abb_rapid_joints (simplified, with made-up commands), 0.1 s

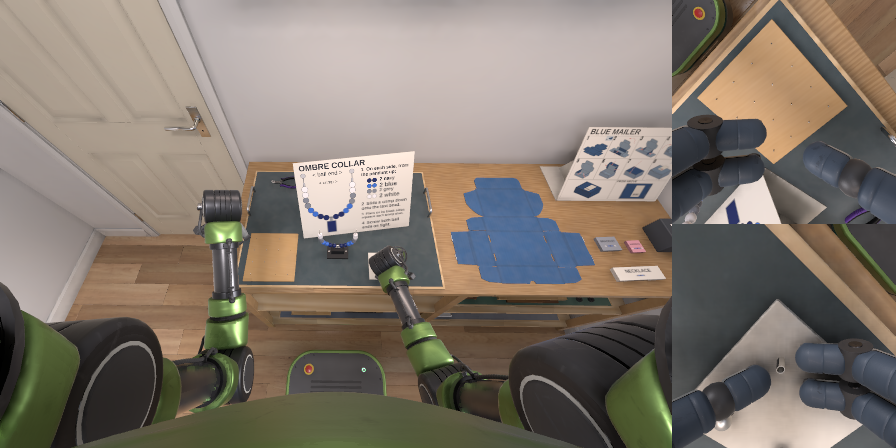R joints -15 -6 85 -38 -61 -109, 447 -185 819, 0 0 -100, -74 67 0, 14, tips 0 -16 129, 12 15 131, -12 16 131. L joints 5 -2 120 -23 -84 -148, 479 299 1049, 0 0 -100, 75 66 0, 20, tips 0 19 130, 12 -18 130, -12 -18 131. Torso joints 780. Base. Camera 100 1 1769, 50 1 -87, 1 -100 0
T_ROB_R: MoveAbsJ [-14.9,-6.5,85.4,-38.4,-60.7,-109.0], v10, fine, tool0;
T_ROB_R: g_MoveTo 14.2;
T_ROB_R: Set_thumb [0.0,-16.1,129.2];
T_ROB_R: Set_index [11.5,14.9,130.8];
T_ROB_R: Set_middle [-11.5,15.6,130.7];
T_ROB_L: MoveAbsJ [5.0,-1.8,119.8,-22.7,-84.5,-148.1], v10, fine, tool0;
T_ROB_L: g_MoveTo 20.4;
T_ROB_L: Set_thumb [0.0,19.4,129.5];
T_ROB_L: Set_index [11.5,-18.1,130.3];
T_ROB_L: Set_middle [-11.5,-18.0,130.8];
Set_torso [780.1];
Set_base [0.0,0.0,0.0];

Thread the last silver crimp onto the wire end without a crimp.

T_ROB_R: MoveAbsJ [-14.8,-6.3,84.9,-38.5,-60.3,-108.7], v20, fine, tool0;
T_ROB_R: g_MoveTo 13.9;
T_ROB_R: Set_thumb [0.0,-16.5,129.1];
T_ROB_R: Set_index [11.5,14.8,130.9];
T_ROB_R: Set_middle [-11.5,15.9,130.6];
T_ROB_L: g_MoveTo 20.5;
T_ROB_L: Set_thumb [0.0,18.7,129.7];
T_ROB_L: Set_index [11.5,-17.4,130.1];
T_ROB_L: Set_middle [-11.5,-17.7,130.7];
Set_base [-0.1,0.0,0.0];
